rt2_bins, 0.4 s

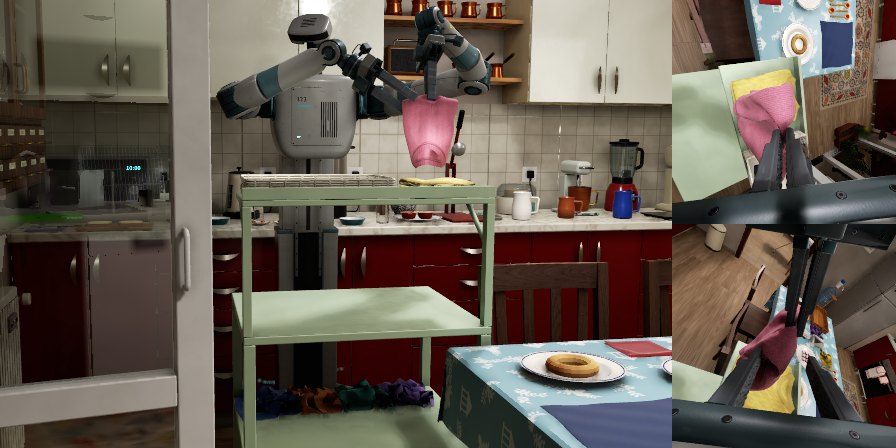R 762 148 1386, 29 79 -55, 88 0 47, 66. L 764 208 1402, 47 -13 -87, 88 1 47, 6. Base. Camera 2793 -467 1301, -97 20 -12, 20 98 1

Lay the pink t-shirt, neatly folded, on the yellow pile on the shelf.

0 128 128 128 128 128 128 220 128 128 128 128 128 128 248 128 128 128
